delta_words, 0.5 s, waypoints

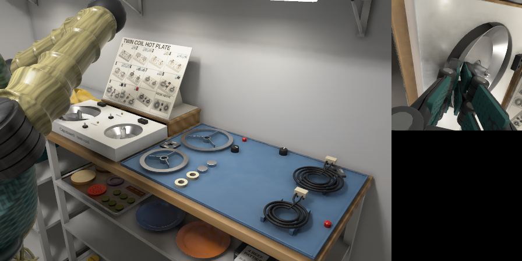R -562 499 1301, 46 82 33, 67 -57 48, 5. Base. Camera 1444, 0 41 91, 100 0 0

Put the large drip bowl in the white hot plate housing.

R right 0 open 15 B500500500
